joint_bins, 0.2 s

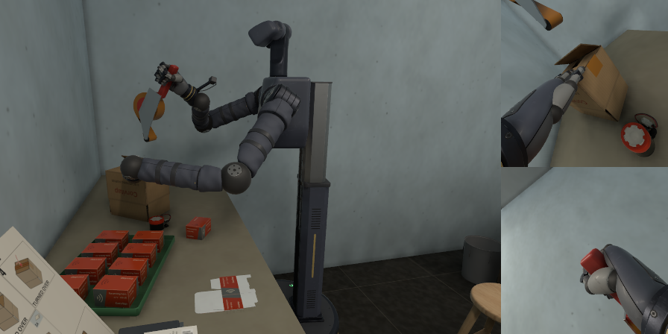R joints 66 12 -69 116 -41 -53 137, 488 150 1356, 41 90 13, 57 -36 74, 0, tips 20 60 108, 20 40 77, 4 26 75, -8 28 75, -19 25 73. L joints 35 40 -28 77 103 -70 -71, 567 205 933, 11 -38 -92, -22 89 -40, 29, tips 56 -104 74, 27 -143 97, 5 -153 102, -17 -145 98, -40 -122 85. Torso joints 751. Base. Camera 254 1364 1320, -7 -97 -25, -100 7 1

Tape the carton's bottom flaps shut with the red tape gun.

130 138 142 110 141 148 142 0 128 128 128 128 128 128 128 128 128 128 128 128 128 128 128 128 128 128 127 128 128 127 37 128 128 128 128 128 127 128 128 128 128 128 128 128 128 128 129 128 128 128
